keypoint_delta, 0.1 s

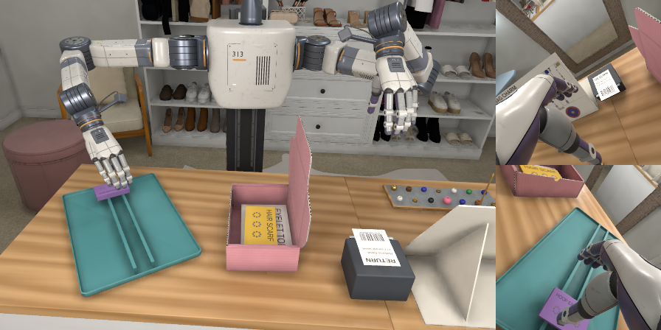R -340 534 839, 12 99 7, 60 -1 -80, 90, tips 15 -6 125, 21 100 125, 4 100 125, -13 100 121, -28 99 105. L 314 325 767, 0 100 0, -8 0 100, 96, tips 15 12 123, 21 -106 124, 4 -106 125, -13 -107 122, -28 -104 102. Base. Camera 629, 1 51 86, 100 -2 0

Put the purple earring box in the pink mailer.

R456505515516498503493501499t500500500m500500500r500500500l500501500 L500500500
